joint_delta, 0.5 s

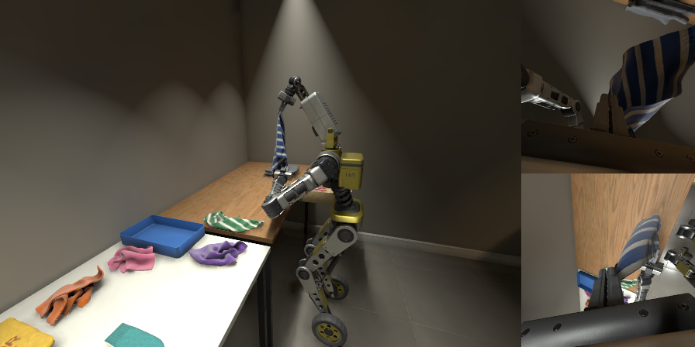R joints 147 30 -85 68 -63 112 -64, 390 -156 1390, 43 17 -89, -81 -36 -46, 2. L joints 53 38 -81 122 27 12 -148, 321 -94 1038, 5 -97 23, 100 5 0, 2. Torso joints 380. Base. Camera -61 1247 1430, 38 -88 -29, -92 -38 -3

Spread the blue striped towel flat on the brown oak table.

R494509500502496493497499 L529526490514501487517498 B500500500
